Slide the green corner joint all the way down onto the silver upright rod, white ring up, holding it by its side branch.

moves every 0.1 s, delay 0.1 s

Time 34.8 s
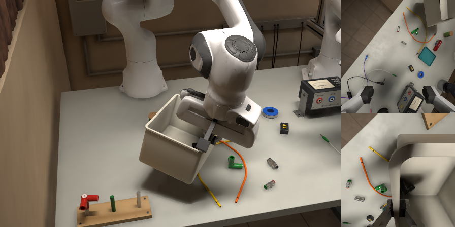C533 R528655447484597520411478540003e497546534 L621620468457590495429470564080e721564561

R495490499501501487500
R496489500501501485500 L500500500
R495487500500501484500
R495487500501500483500
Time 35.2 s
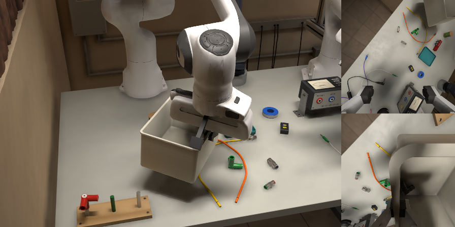C533 R527651447503598520409495540003e492543537 L621620468457590495429470564080e721564561

R494487499501500483500
R494487500501500483500
R495487500501501484500
R496488500501501485500
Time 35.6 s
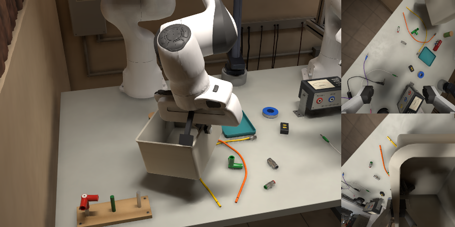C533 R524646447529594520410520540003e486540539 L621620468457590495429470564080e721564561

R496491500501500488500
R497494500501500492500
R499496499
hold
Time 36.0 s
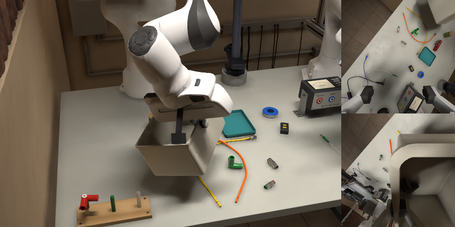C533 R523642447546586520416536540003e483539540 L621620468457590495429470564080e721564561

R500499500501500500500
hold
hold
hold
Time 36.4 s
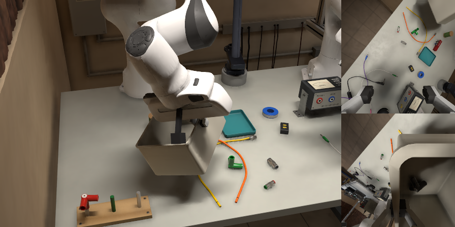C533 R523642447547586520416536541003e483539540 L621620468457590495429470564080e721564561

hold
hold
hold
hold
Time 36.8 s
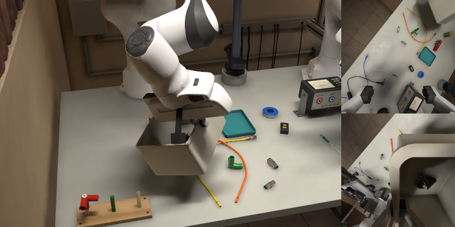C533 R523642447547586520416536541003e483539540 L621620468457590495429470564080e721564561

hold
hold
R501501501499500504500
R502503501497500508500
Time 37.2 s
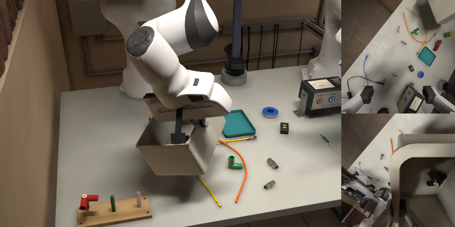C533 R523642447547586520416536541003e483539540 L621620468457590495429470564080e721564561

R503503501496500512500
R503504501495501515500
R504504501494501516500
R504505501494501515500
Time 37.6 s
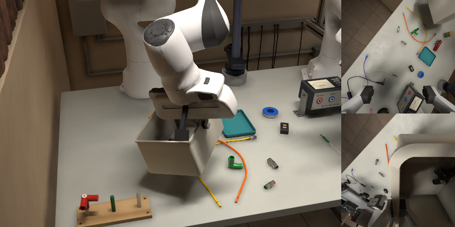C533 R524644447532593515411524540003e485538542 L621620468457590495429470564080e721564561

R504504501494501515500
R505504502494501516500
R505503501494501516500e513500505
R504504501494501516500
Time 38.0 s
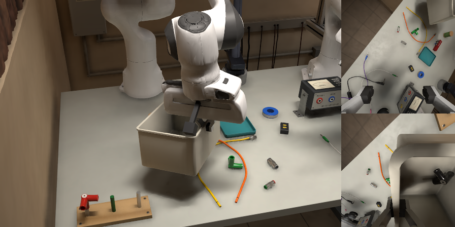C533 R526646448510599506409507540003e489537544 L621620468457590495429470564080e721564561

R504504501494501516500
R504504501494501516500
R504504501494500515500
R504504501495500514500
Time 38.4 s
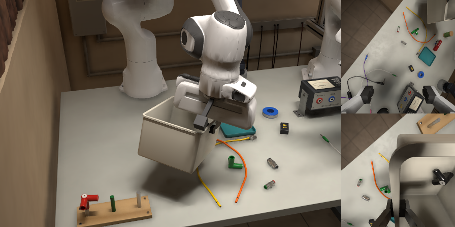C533 R527648448486599497410489542003e494538545 L621620468457590495429470564080e721564561

R502502501496501511500
R502501501498500507500
R501500500499500504500
hold
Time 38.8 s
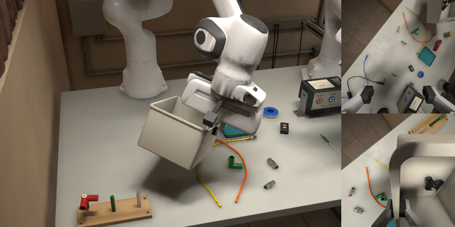C533 R529649449471595491413477543003e497539545 L621620468457590495429470564080e721564561

hold
hold
hold
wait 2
R499497502498499497500
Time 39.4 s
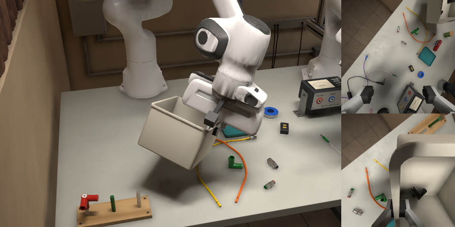C533 R529649449470595490413477544003e498539545 L621620468457590495429470564080e721564561

R498494503495498493500
R498491503493497489500
R498490504492496487500 L500500500
R497489505491496486500
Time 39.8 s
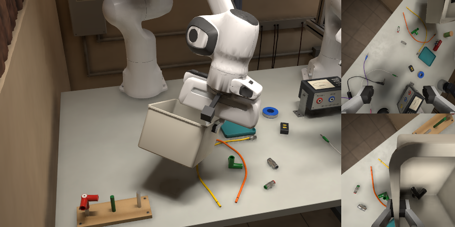C533 R528647450480597483410489542003e494536549 L621620468457590495429469564080e721564561

R497489505492496485500
R496488504496496485500
R494487502499496484500
R494487501500496484500
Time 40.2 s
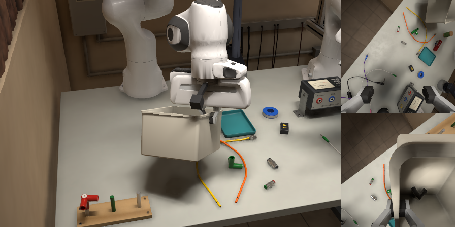C533 R527643452505596471408516536003e487532555 L621620468457590495429470564080e721564561

R493490501502497485500
R493493501505497486500
R493495499506496487500
R495497499505497490500
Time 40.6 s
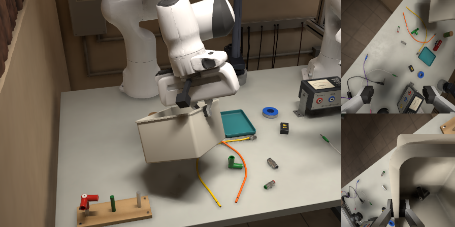C533 R524638452531592474413538531003e485531559 L621620468457590495429469564080e721564561

R496499499504498493500
hold
R499499500501500499500
hold
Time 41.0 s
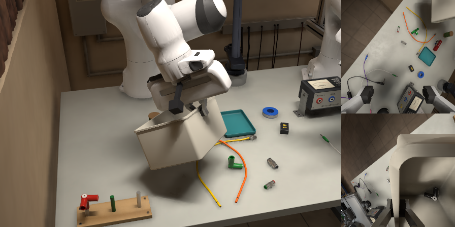C533 R523638452543588481417547530003e484531558 L621620468457590495429470564080e721564561

hold
R499500499504499500500
R499501497508498499500
R499502495511497497500
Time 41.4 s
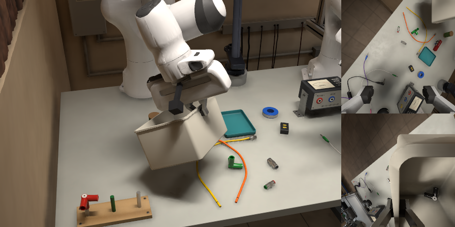C533 R523638452543589483417546531003e484531557 L621620468457590495429470564080e721564561

R500502494513497496500
R498502494514497496500
R498501494515496496500
R498501494514496497500
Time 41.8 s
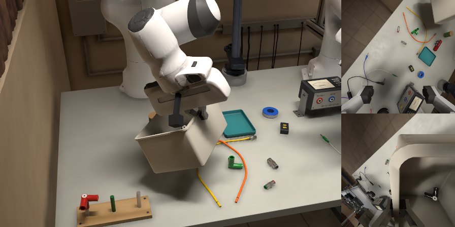C533 R522639449548588502418544536003e484534550 L621620468457590495429470564080e721564561

R498501495513497497500
R499501496510498497500
R499501497507499498500
hold
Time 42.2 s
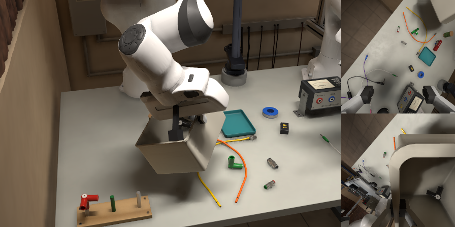C533 R522640447552583521418541541003e484539541 L621620468457590495429470564080e721564561

hold
hold
R500500500501499500500
hold
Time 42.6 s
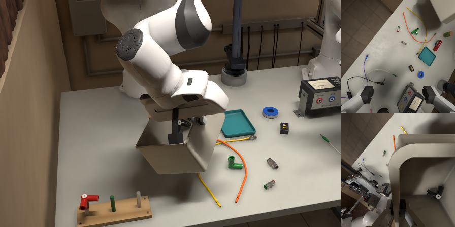C533 R522640447553582523419541542003e483539539 L621620468457590495429470564080e721564561

hold
hold
R501500499504499501500
R502502497509498503500
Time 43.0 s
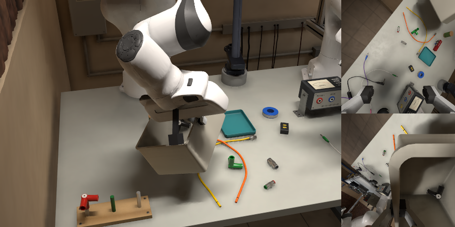C533 R522640447553582524418540541003e483540539 L621620468457590495429470564080e721564561

R503504496513497504500
R504504496515496504500
R503504496516496503500
R503504496515497503500
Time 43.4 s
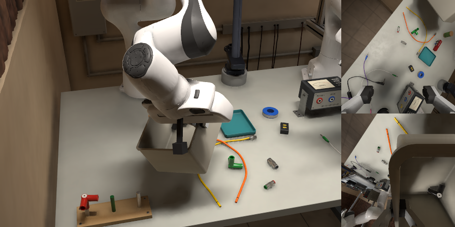C533 R523641445547579541415528544003e485546531 L621620468457590495429470564080e721564561

R502504497511497503500
R501503498507498502500
R500501499504499501500
hold
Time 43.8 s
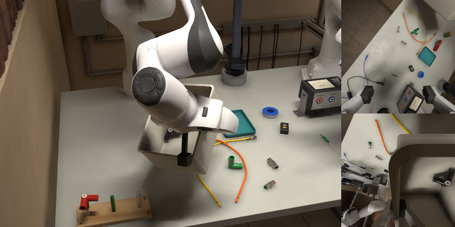C533 R524643444542572555412517544003e486554522 L621620468457590495429470564080e721564561

hold
R500499500
hold
R500499500501500501500
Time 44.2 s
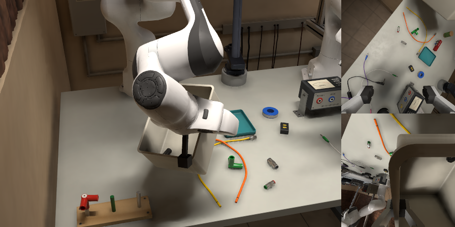C533 R524643444541572556412517544003e486555521 L621620468457590495429470564080e721564561

R501502500502499504500
R503505500502498508500
R504508501502497512500
R504509502503496515500
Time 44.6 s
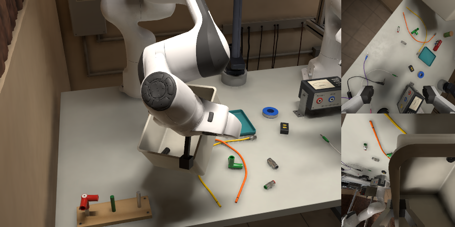C533 R525645444534574558410508542003e488556521 L621620468457590495429470564080e721564561

R504510502503496516500
R505510502503495516500
R504510502502495516500e519512497
R503510502500496517500
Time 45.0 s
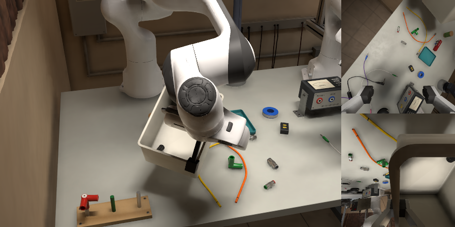C533 R526649445512577563408484536003e493561518 L621620468457590495429470564080e721564561

R503509502497496517500
R502509503496495516500
R502508503496495515500
R501507502497496514500
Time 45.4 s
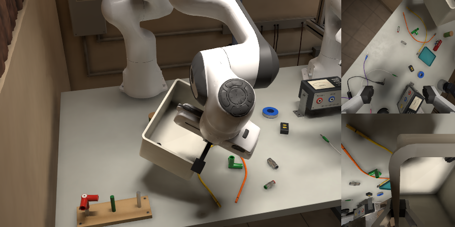C533 R527654446489580559412464532003e501564519 L621620468457590495429470564080e721564561

R500505501497497511500
R500504501498498507500
hold
hold
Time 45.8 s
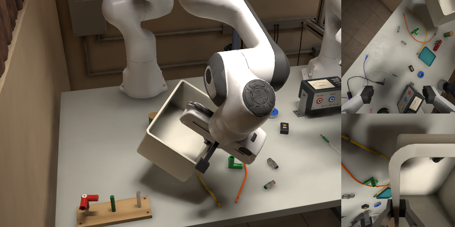C533 R528656447476580556417453530003e506565520 L621620468457590495429470564080e721564561

R500499500500500501500
hold
R501499500497499502500
R500499500493498503500
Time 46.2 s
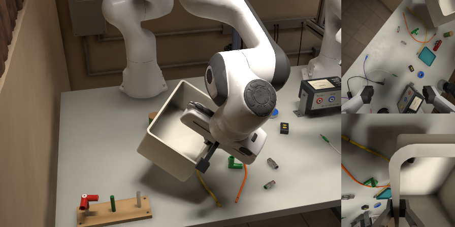C533 R527656446475580555417453531003e506565520 L621620468457590495429470564080e721564561

R501499501489497504500
R501499502487496505500
R502498502486496506500
R501498501485496506500
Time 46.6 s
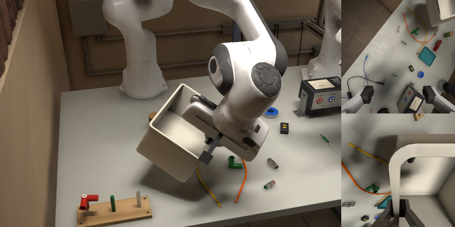C533 R528656447468586539418454535003e507558526 L621620468457590495429469564080e721564561

R500496501485496504500
R501494502485496502500
R502491502484496501500
R502489503484496500500
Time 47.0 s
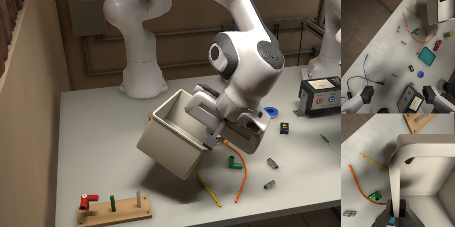C533 R528655447463591515418460541003e506549535 L621620468457590495429469564080e721564561

R501488503486496499500
R500489503488497499500
R501491502491498499500
R501494501494498500500
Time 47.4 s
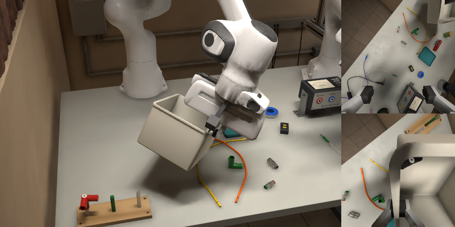C533 R529650449464593493415471544003e502541544 L621620468457590495429469564080e721564561

R500497501497499501500
hold
hold
hold
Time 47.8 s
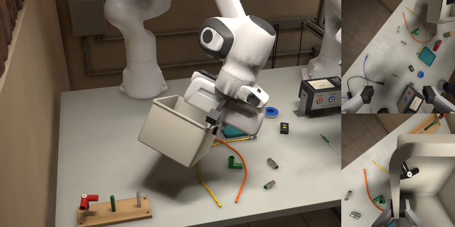C533 R529649449465593489415473544003e501540546 L621620468457590495429470564080e721564561

hold
R500500500500500500500
R499501499502500496500
R499502499504499492500
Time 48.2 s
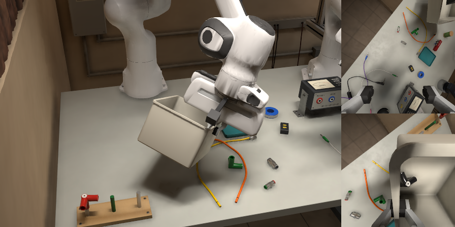C533 R529649449466593489414474544003e501540546 L621620468457590495429470564080e721564561

R498504500505499488500
R498506500506499486500
R497505499506499486500
R497505500506500486500
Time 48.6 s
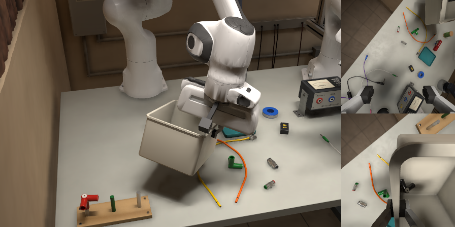C533 R528652449485599496410488541003e497539545 L621620468457590495429470564080e721564561

R498503500504500489500
R498502500503500493500
hold
R499500500501500500500
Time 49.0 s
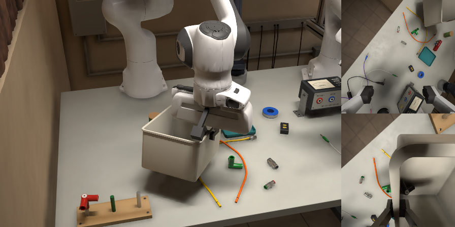C533 R527653449500600501409500540003e494539543 L621620468457590495429470564080e721564561

hold
hold
R499496500500500497500
R497493501500499493500
R495490501499499490500
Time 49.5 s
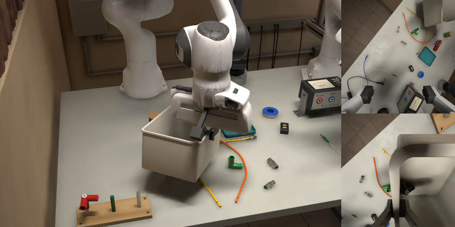C533 R527653449503600501408502540003e494539543 L621620468457590495429470564080e721564561

R495488501498499488500
R495487501498499486500
R495487501499499486500
R495488502500499487500
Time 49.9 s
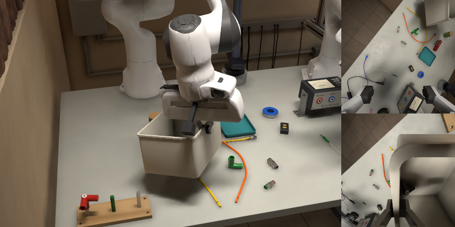C533 R525648449522598498410521538003e489536547 L621620468457590495429470564080e721564561

R496488501499499489500
R496491501499499492500
R498494501500500495500
R498498501501500497500
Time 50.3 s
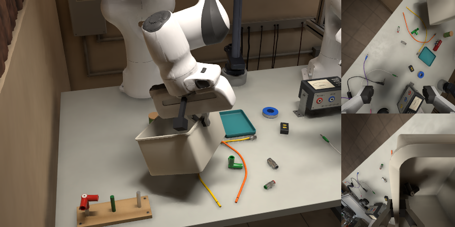C533 R524643450539592496414538535003e485534550 L621620468457590495429470564080e721564561

R499499500
hold
hold
hold
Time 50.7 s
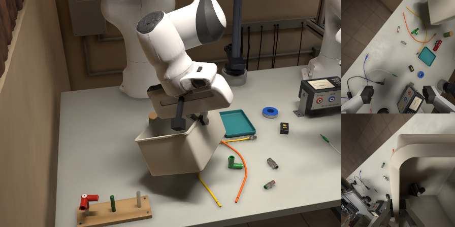C533 R523643450542591497415540535003e485534550 L621620468457590495429470564080e721564561

hold
hold
R499500501500500501500
R495503502502498504500
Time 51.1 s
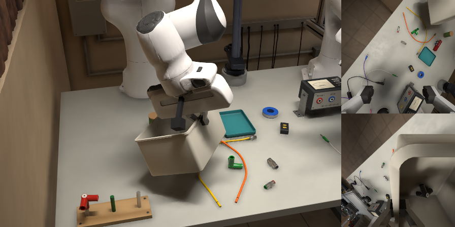C533 R523643450542591497415540535003e485534550 L621620468457590495429470564080e721564561

R490507503504497507500
R485512504505495509500
R482515506506494511500
R480515506507494512500
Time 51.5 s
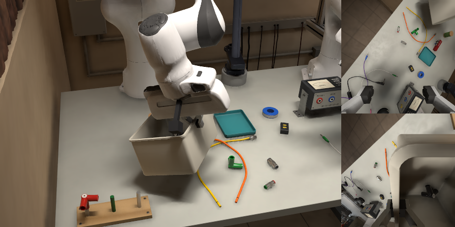C533 R519646451533594503411530533003e485535548 L621620468457590495429470564080e721564561

R480515505507494513500
R481515506506494512500e507506491
R483513505505494511500
R487509504504496509500
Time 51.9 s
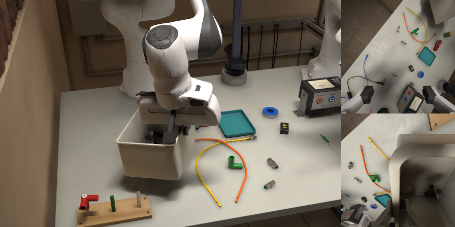C533 R510654454514598515404510526003e487537544 L621620468457590495429470564080e721564561

R492506503503497506500
R496503501502498503500
R499500500
hold
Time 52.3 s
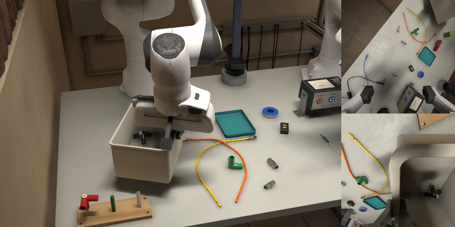C533 R506657455505598520402500521003e488539542 L621620468457590495429470564080e721564561

hold
R491502504500497501500
R480506509500493501500
R470510512500490500500
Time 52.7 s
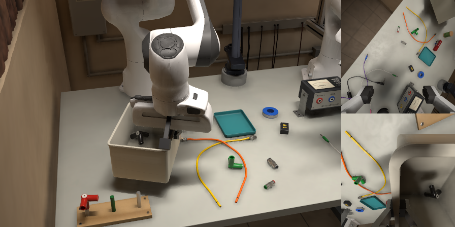C533 R503658456503598520402500517003e488538542 L621620468457590495429470564080e721564561

R465512515501488501500
R463514515501490501500
R465515512501492501500
R470515509
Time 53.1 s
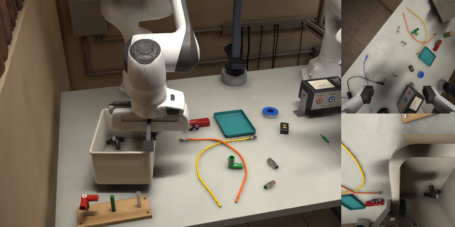C533 R488664463500598521400500501003e484537543 L621620468457590495429470564080e721564561

R478514505
R487513502500500501500
R495512501
R499506501
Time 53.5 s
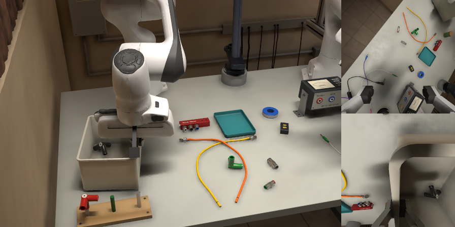C533 R480670465500598521400500498003e482539540 L621620468457590495429470564080e721564561

R500501500
hold
hold
R500500500500500500533
hold
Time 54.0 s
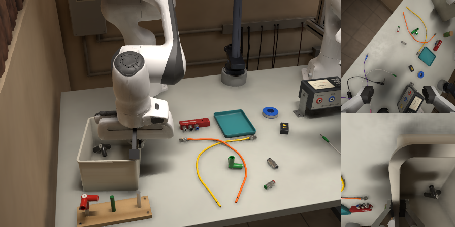C533 R480671465499598521400500498003e482539540 L621620468457590495429470564080e721564561

hold
hold
hold
hold
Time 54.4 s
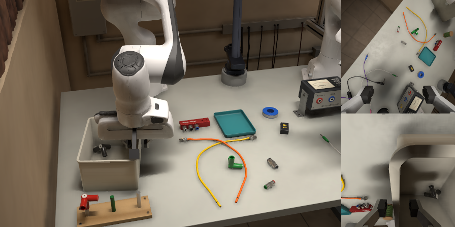C533 R480671465499598521400500498036e482539540 L621620468457590495429470564080e721564561

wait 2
R500486500
R502472500500501500500
R509468499501505499500
R517474501503511498500
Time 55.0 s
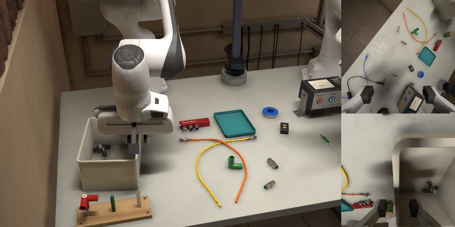C533 R480665465500598520400500499036e481537544 L621620468457590495429470564080e721564561

R524486500503515498500
R527498500503517497500
R529507501504517497500
R528509500504518497500
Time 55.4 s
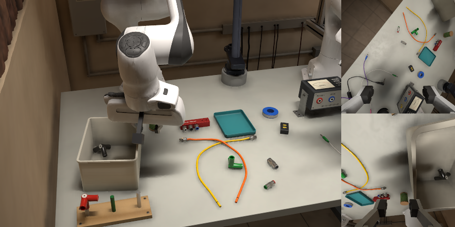C533 R490659465507597524402503520036e482535547 L621620468457590495429469564080e721564561

R528511501504518497500
R527511500503517497500
R528511500503517497500
R528511500503518497500e510505493
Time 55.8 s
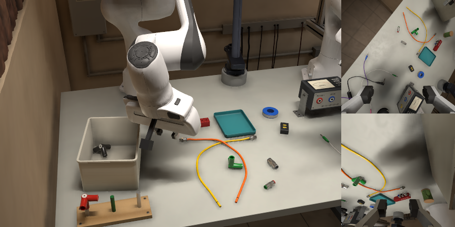C533 R502663465518595526412504547036e485538543 L621620468457590495429470564080e721564561

R528511500503517496500e511505494
R527511500503517497500
R527510500503518497500
R528510501503517497500
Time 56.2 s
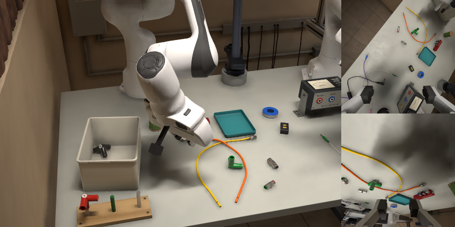C533 R514668465529593524428505569036e489540539 L621620468457590495429470564080e721564561

R527511500503517497500
R527511500503518497500
R527510500503518497500
R527510500502517497500
